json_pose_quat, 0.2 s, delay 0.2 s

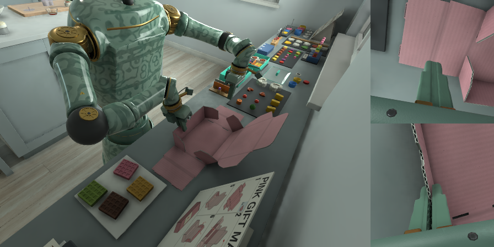R 420 -46 826, 25 25 -94, 97 -1 25, 3. L 499 204 891, 0 -6 -100, 1 -100 6, 0. Base. Camera 732 -547 1389, -38 63 -67, 81 58 8
{"right": {"position": [0.420, -0.046, 0.826], "rotation": [0.000, -0.689, -0.702, -0.179], "gripper": 0.003}, "left": {"position": [0.499, 0.204, 0.891], "rotation": [0.029, 1.000, 0.004, -0.002], "gripper": 0.000}, "base": [0.000, 0.000, 0.000]}

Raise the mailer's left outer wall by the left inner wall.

{"right": {"position": [0.419, -0.047, 0.827], "rotation": [0.009, -0.687, -0.703, -0.184], "gripper": 0.001}, "left": {"position": [0.500, 0.214, 0.892], "rotation": [0.042, 0.999, 0.004, -0.005], "gripper": 0.036}}
